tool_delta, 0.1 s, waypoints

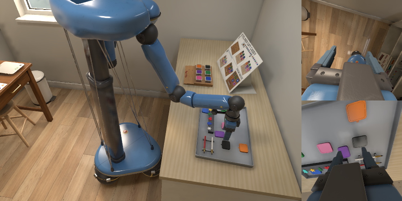R 398 933 763, 0 100 1, -23 1 -97, 61. L -364 878 1682, -5 96 28, 99 8 -9, 94. Base. Camera 1840, -1 67 74, 100 1 0

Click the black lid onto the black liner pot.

R506517505498503499500 L501500499499501500500 B500500500
